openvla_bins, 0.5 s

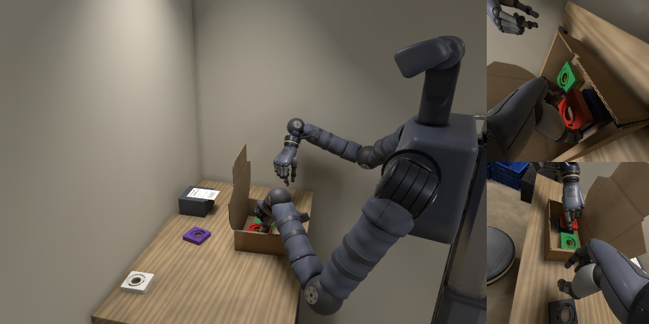R 185 76 1468, 13 95 29, -63 30 -72, 13, tips 15 27 124, 15 66 125, 6 43 74, -10 40 66, -21 39 60. L 59 233 1290, -42 79 43, -21 38 -90, 47, tips 15 -5 125, 15 -88 126, 6 -45 63, -10 -43 56, -22 -42 51. Base. Camera 1618, 0 -92 -39

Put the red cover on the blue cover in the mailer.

128 128 128 128 128 128 32 128 128 128 128 128 128 128 128 128 128 128 128 128 128 128 128 140 133 128 128 128 139 128 146 128 127 109 128 128 128 128 128 128 128 128 128 128 128 128 128
